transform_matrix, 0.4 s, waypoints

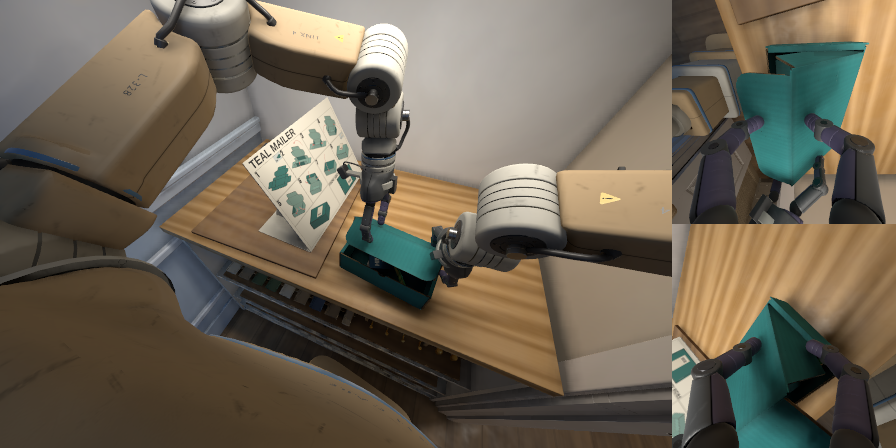R 445 -15 127, 47 7 -88, -69 -59 -42, 52, tips 0 -35 146, 0 34 146. L 406 134 181, -9 -16 -98, 100 1 -10, 47, tips 0 32 146, 0 -32 146. Base. Head 32 49. Camera 87 42 568, 55 34 -76, 52 -85 0
right matrix: 0.546 -0.693 0.471 0.445 -0.805 -0.589 0.067 -0.015 0.231 -0.416 -0.879 0.127; gripper: 0.052; thumb: 0.000 -0.035 0.146; index: 0.000 0.034 0.146
left matrix: -0.027 0.995 -0.095 0.406 0.988 0.012 -0.156 0.134 -0.154 -0.098 -0.983 0.181; gripper: 0.047; thumb: 0.000 0.032 0.146; index: 0.000 -0.032 0.146
base: 0.000 0.000 0.000
head: 0.552 0.858

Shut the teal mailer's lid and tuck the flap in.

right matrix: 0.622 -0.624 0.473 0.462 -0.740 -0.666 0.094 -0.016 0.257 -0.408 -0.876 0.140; gripper: 0.053; index: 0.000 0.035 0.147
left matrix: -0.015 1.000 -0.021 0.403 0.988 0.012 -0.157 0.135 -0.157 -0.024 -0.987 0.174; gripper: 0.048; thumb: 0.000 0.033 0.146
head: 0.550 0.857
